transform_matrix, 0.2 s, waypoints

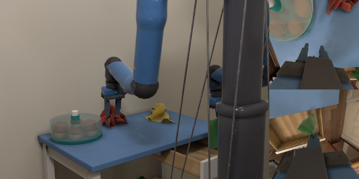R 223 -265 896, 0 -21 -98, 5 -98 20, 3. L 510 132 942, 17 -3 -98, -17 -99 0, 40. Base. Camera -984 1012 1401, 81 -55 -20, -56 -83 -3
right matrix: 0.999 0.052 -0.003 0.223 0.051 -0.977 -0.205 -0.265 -0.014 0.205 -0.979 0.896; gripper: 0.003
left matrix: 0.970 -0.172 0.174 0.510 -0.169 -0.985 -0.032 0.132 0.177 0.001 -0.984 0.942; gripper: 0.040
base: 0.000 0.000 0.000

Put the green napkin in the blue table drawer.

right matrix: 0.999 0.050 0.005 0.224 0.050 -0.975 -0.219 -0.270 -0.006 0.219 -0.976 0.886; gripper: 0.000
